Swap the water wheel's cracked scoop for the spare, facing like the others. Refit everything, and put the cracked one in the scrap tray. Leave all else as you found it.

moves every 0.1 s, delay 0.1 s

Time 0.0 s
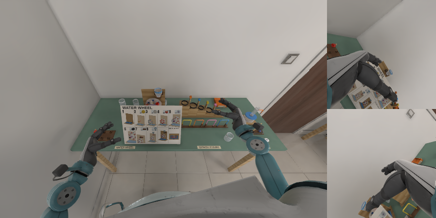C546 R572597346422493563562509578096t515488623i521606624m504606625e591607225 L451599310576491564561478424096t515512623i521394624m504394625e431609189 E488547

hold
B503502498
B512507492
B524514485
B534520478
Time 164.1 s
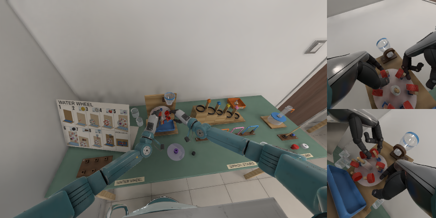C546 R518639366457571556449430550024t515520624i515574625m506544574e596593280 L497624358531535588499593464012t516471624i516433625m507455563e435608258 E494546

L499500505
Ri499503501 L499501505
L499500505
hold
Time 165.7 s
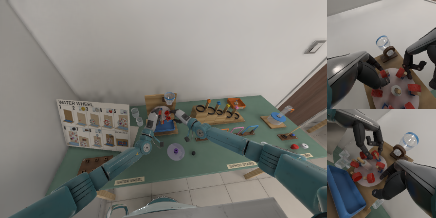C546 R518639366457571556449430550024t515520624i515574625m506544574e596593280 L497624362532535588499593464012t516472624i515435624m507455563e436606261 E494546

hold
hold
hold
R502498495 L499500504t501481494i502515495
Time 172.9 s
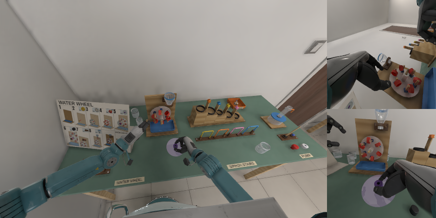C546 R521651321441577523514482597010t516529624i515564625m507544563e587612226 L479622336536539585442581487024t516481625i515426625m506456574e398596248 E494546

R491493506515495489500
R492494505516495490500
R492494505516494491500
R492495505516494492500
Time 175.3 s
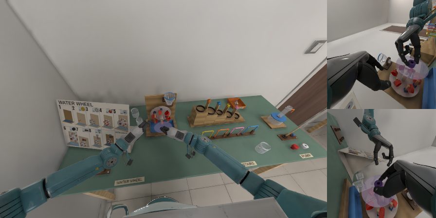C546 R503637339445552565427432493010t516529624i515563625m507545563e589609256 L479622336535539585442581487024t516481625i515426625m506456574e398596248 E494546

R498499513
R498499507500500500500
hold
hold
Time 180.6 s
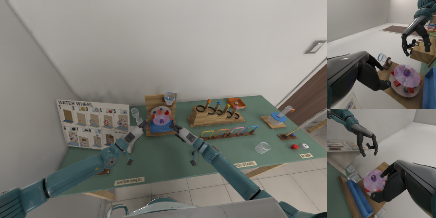C546 R519639337447555565451418530037t515511624i515582626m507544574e590611240 L479622336536539585442581487024t516481625i515426625m506456574e398596248 E494546

R514508488488511509500
R514508489488511509500
R513507489488511508500
R513507488487511508500
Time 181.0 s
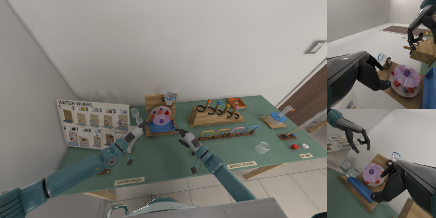C546 R526642331450560563469420551037t515511624i515582626m507544575e588612229 L479622336536539585442581487024t516481625i515426625m506456574e398596248 E494546

R513507489487511508500
R513507490487511507500
R513506490487511507500
R514506490487511508500
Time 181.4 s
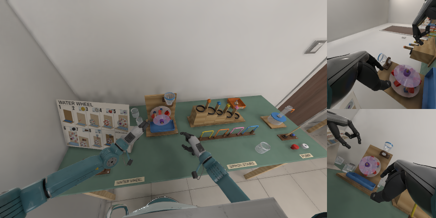C546 R532646326453566558488430570037t515511624i515582626m507544575e586611220 L479622336536539585442581487024t516481625i515426625m506456574e398596248 E494546

R515507490487510509500
R515507490486509509500
R516507491486508509500
R516507491486508509500
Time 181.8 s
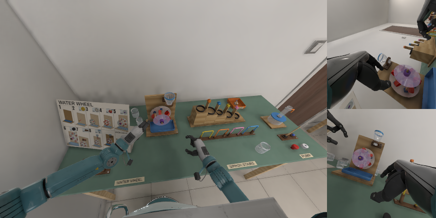C546 R538649322452571551508445583037t515511624i515582626m507544575e586609213 L479622336536539585442581487024t516481625i515426625m506456574e398596248 E494546

R517507491487508509500
R517507491487508510500
R517507492486508510500
R518507492486507510500
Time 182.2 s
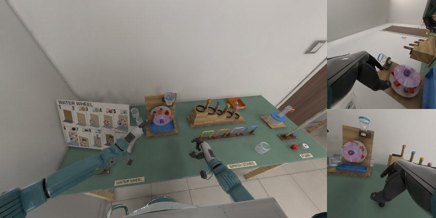C546 R545652317447573542525466591037t515511624i515582626m507544575e590606210 L479622336536539585442581487024t516481625i515426625m506456574e398596248 E494546

R517507492487507511500
R516507492488507510500
R514506494490505508500e517492502
R511504496492504506500e515493504
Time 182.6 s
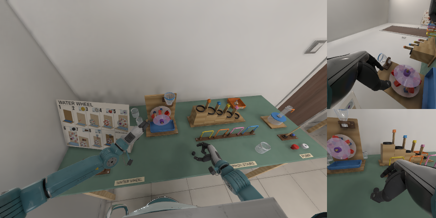C546 R552655313439572534538489592037t515511624i515582626m507544575e596603209 L479622336536539585442581487024t516481625i515426625m506456574e398596248 E494546

R507503497494503504500
R504502498
R502501499499500501500 L500500500
hold
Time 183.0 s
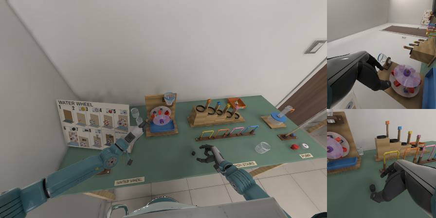C546 R555656312436571530542500591037t515511624i515582626m507544575e601601211 L479622336536539585442581487024t516481625i515426625m506456574e398596248 E494546

hold
hold
R495505502t500505500i500495500
R491510504
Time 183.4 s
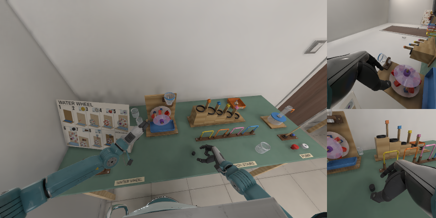C546 R556656312436571530542500591037t515511624i515582626m507544575e601601211 L479622336536539585442581487024t516481625i515426625m506456574e398596248 E494546

R490511505i500495500
R490511504t500504500i500495500
R491511504t500504500i500494500
R492510504t500504500i500494500
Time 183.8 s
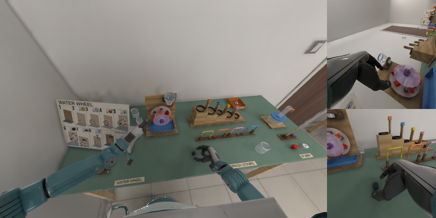C546 R552661314436570530542500591029t515516624i515576626m507544575e597604213 L479622336536539585442581487024t516481625i515426625m506456574e398596248 E494546

R495505502t500504500i500494500
Rt500504500i500494500
R500500500t500504500i500494500
Rt500504500i500494500
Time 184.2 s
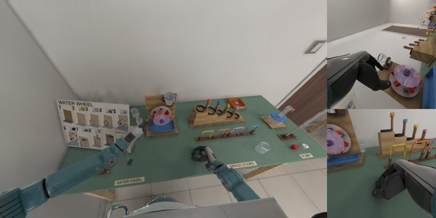C546 R549663314436571530542500591020t515521624i515569626m507544575e594606214 L479622336536539585442581487024t516481625i515426625m506456574e398596248 E494546

Rt500505500i500494500
Rt500505500i501493500
Rt500505500i501493500
Rt500505500i501493500
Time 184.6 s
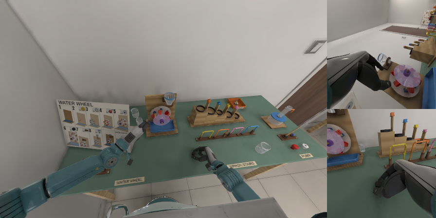C546 R549663315436571530542500591011t515526625i516561626m507544575e594606214 L479622336536539585442581487024t516481625i515426625m506456574e398596248 E494546

Rt500503499i500496498
Rt500508498i501492497m500500498
Rt501513496i502488495m500500497
Rt501514496i502487495m500500497
